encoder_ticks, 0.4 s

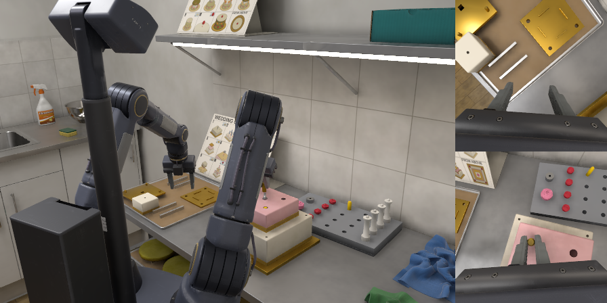R joints -27 34 -6 93 -42 39 47, 578 -72 191, 51 0 -86, 0 -100 0, 12. L joints -37 39 -49 92 4 44 20, 545 241 141, 23 11 -97, 43 -90 0, 64. Torso joints 532. Base. Camera -573 -590 749, 82 47 -33, 48 -87 -3
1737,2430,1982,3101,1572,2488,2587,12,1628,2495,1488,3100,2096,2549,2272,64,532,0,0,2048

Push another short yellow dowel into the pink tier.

1738,2442,1974,3110,1565,2471,2597,0,1627,2495,1487,3099,2096,2549,2272,64,531,0,0,2048
